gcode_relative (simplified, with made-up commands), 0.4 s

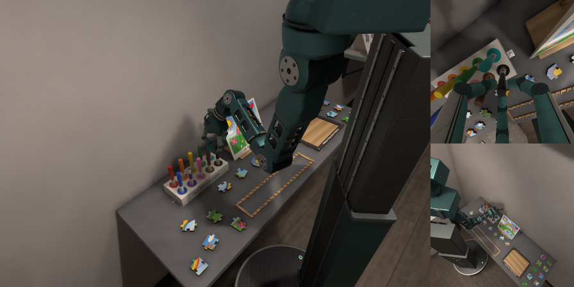R 338 -286 138, 3 3 -100, -99 15 -2, 24, tips 0 -20 152, 17 10 152, -18 10 152. Base. Camera 204 564 873, 12 -76 -64, -99 -11 -7

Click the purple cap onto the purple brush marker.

G91 G1 X0.0 Y0.0 Z18.6 A0.0 B0.0 C0.0 S24.7
